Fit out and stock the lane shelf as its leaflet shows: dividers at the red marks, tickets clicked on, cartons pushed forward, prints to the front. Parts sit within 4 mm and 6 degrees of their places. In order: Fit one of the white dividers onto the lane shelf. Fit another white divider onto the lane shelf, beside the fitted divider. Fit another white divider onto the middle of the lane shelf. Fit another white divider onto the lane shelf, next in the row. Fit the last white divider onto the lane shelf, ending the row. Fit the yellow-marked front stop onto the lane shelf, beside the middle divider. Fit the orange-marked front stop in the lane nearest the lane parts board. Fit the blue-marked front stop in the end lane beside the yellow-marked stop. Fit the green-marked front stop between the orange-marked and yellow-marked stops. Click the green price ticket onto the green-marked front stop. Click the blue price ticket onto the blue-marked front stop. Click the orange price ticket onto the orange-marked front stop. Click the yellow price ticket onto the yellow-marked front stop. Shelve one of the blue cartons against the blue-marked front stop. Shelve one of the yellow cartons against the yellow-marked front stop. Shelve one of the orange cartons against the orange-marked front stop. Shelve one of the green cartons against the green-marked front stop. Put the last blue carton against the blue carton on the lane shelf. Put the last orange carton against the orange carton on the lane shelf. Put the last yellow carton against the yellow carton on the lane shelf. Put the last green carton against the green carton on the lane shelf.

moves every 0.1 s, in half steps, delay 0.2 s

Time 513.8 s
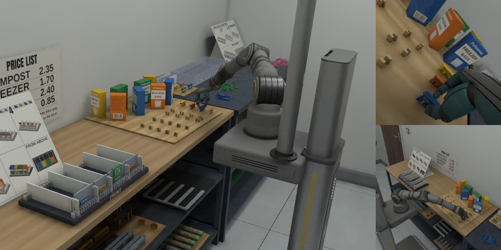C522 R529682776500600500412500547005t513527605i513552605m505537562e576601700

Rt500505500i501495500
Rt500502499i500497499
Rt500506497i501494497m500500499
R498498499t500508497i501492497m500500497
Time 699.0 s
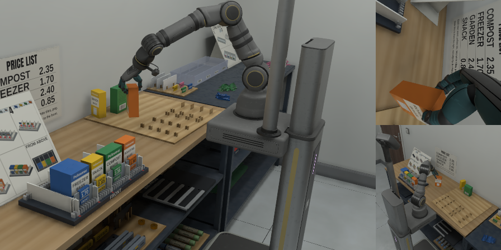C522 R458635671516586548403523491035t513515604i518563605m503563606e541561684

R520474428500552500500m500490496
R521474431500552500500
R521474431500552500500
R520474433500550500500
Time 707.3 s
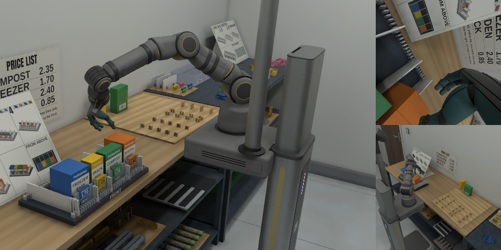C522 R442648610549584524423528557051t513508605i518571606m503571605e504577629

R467466669495558548500
R465466672495560548500
R466470675494562550500
R466474675494562550500
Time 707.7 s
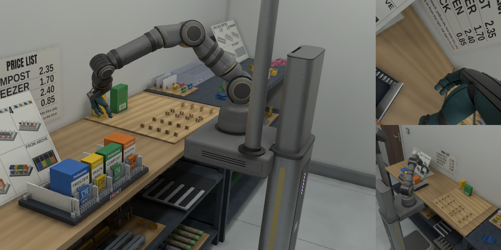C522 R437643633532594510437513577051t513508605i518571606m503571605e510569639

R468480676494562550500
R468486676494560550500
R466496675494560550500
R467504673496560550500
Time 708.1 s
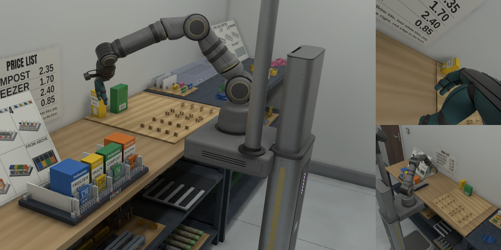C522 R431640659508600500464503593051t513508605i518571606m503571605e513567646

R467514673496562550500
R468522671496562550500e472536549
R466528670494562550500
R467534669494560550500
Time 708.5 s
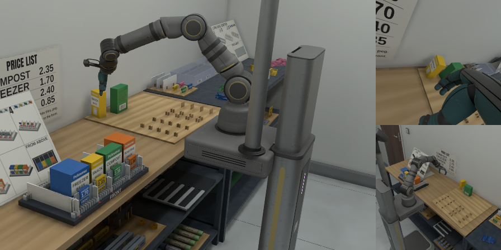C522 R425641686481598499496501600051t513508605i518571606m503571605e510570653

R467536669494560550500
R467538664496560550500
R468536656497556547500
R470534642497552542500
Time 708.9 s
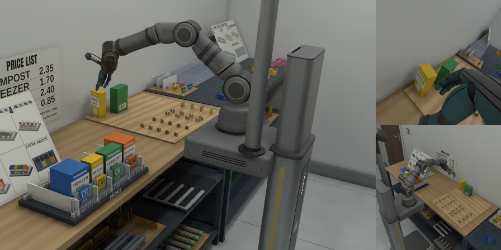C522 R419645712457590505528507596051t513508605i518571606m503571605e504580661

R475528613498540534500
R482522583497530527500
R489514550499518517500
hold
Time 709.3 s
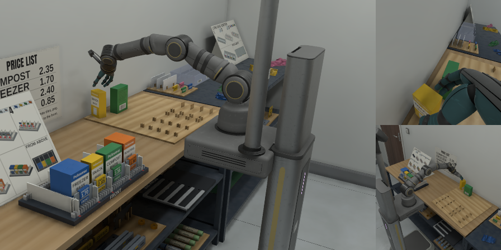C522 R414650734442579518550517585051t513508605i518571606m503571605e499596669

hold
hold
hold
hold
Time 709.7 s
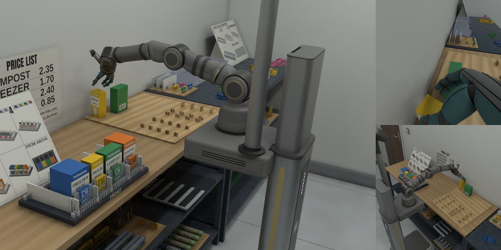C522 R413651738439576521553520582051t513508605i518571606m503571605e498600671

hold
hold
hold
R501500498
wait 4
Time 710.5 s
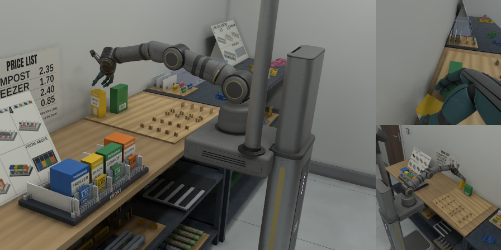C522 R412651738439576521553520582051t513508605i518571606m503571605e498600670

R502512501
R502526501
R502540501500502500500
R502548501
R502548501
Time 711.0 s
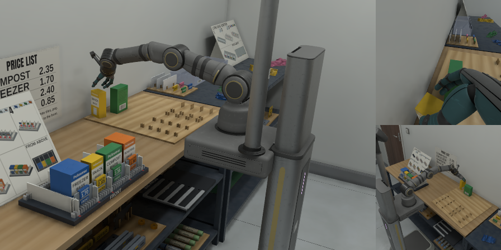C522 R412654738439576521553520582051t513508605i518571606m503571605e498601670

R502542501
R500528500
hold
hold
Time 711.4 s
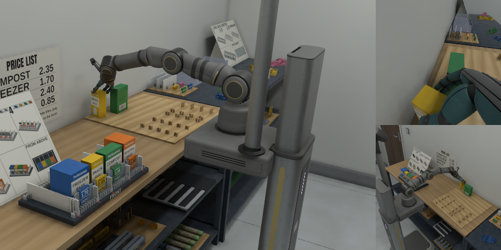C522 R413661738439576521554520582051t513508605i518571606m503571605e497605670

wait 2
Rt500502500i500498500m500497500
Rt500505500i500496500m500495500
Ri500496500
Rt500504500i500495500m500495500
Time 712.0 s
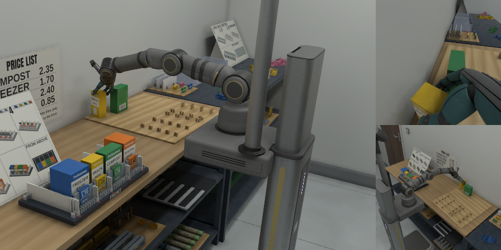C522 R413662738439576522554520582049t513508605i518570606m503570605e497605670

Rt500504500i500495500m500495500
Rt500504500i500495500m500495500
Rt500499500i500497500m500501500
Rt500508499i499495499m500498499
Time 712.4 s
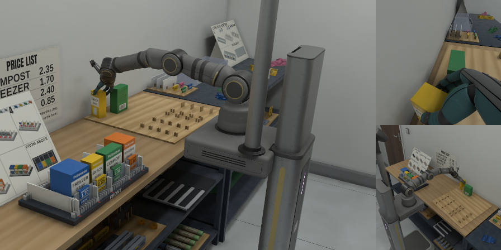C522 R413662738439576522554520582040t513512605i518565606m504564605e497605670

Rt501518497i499490498m500495499
Rt502525494i499485496m500492498
R502496501
R502484501t502524494i500484496m500490498
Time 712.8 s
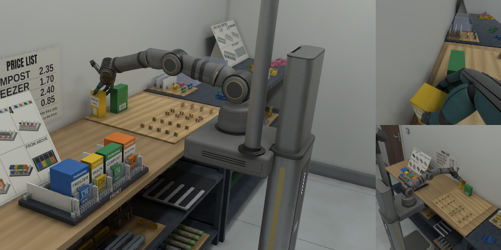C522 R412662738439576522554520582037t512514604i517563605m503564605e497605670

R502466496500498500500t502523494
R503450473500490500500
R506444441500480500500
R512450407500470500500e532376461
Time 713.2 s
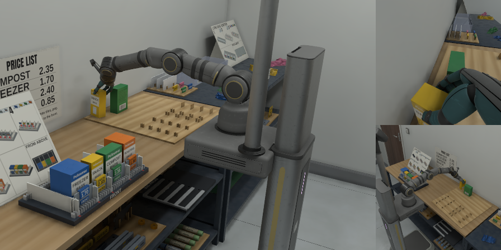C522 R413659738439576521554520582035t512515604i518563605m503563605e497601670

R516460381498462499500
R519468365498456499500
R518472357498454499500
R518474356498454499500
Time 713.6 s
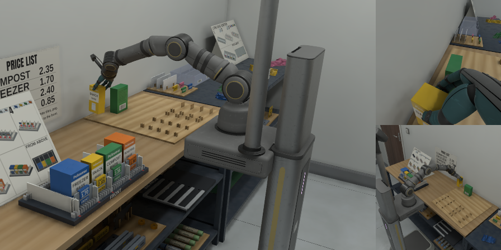C522 R414652724436576512540520589035t512515604i518563605m503563605e503583663

R518474357498454499500
R516474357498454499500
R516474357498452499500
R516474357498452499500
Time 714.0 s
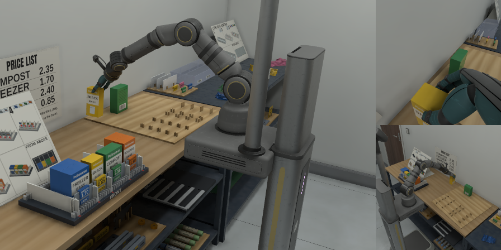C522 R416648701435576496517520596035t512515604i518563605m503563605e510570654

R516474357500452500500
R516474357500454500500
R515474358500454500500
R513474358498454499500
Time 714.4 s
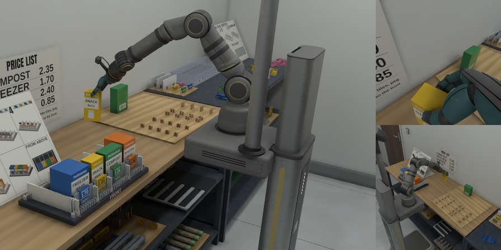C522 R418644678438576479492520598035t512515604i518563605m503563605e518563648

R513472358498452499500
R513472358498452499500
R513472358500452500500
R515474358500454500500
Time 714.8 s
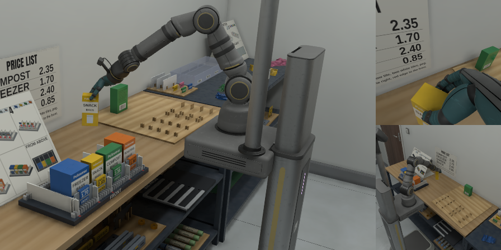C522 R420640655445576465469521593035t512515604i518563605m503563606e524559645

R513474358500454500500
R513474358500454500500
R513474358500452500500e503498503
R513472358498452499500
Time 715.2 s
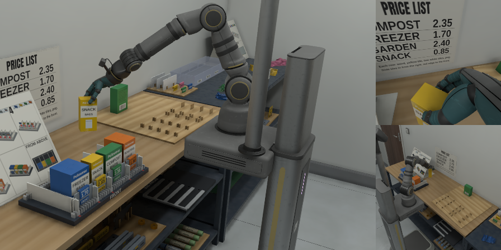C522 R422636632456576453447520582035t512515604i518563605m503563606e527557643

R511472357498454499500
R511472357498454499500
R512474355500454500500
R512472355499452502500
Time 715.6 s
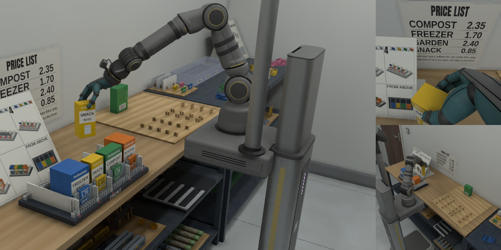C522 R425632610469576443428520566035t512515604i518563605m503563606e526558643

R513472358497454501500
R512472366497456501500
R512476377498460499500
R508480401498466499500
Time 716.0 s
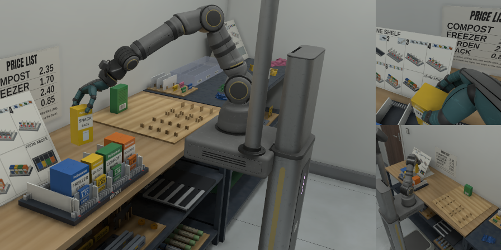C522 R427628587484576437414520547035t512515604i518563605m503563606e521561642

R506484426500476500500
R503490458499484502500
hold
R502496494
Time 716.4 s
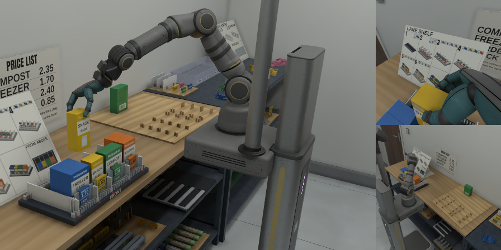C522 R428625571496576436407521531035t512515604i518563605m503563606e516564641

R502498501498500499500
hold
hold
R493512506499502493500
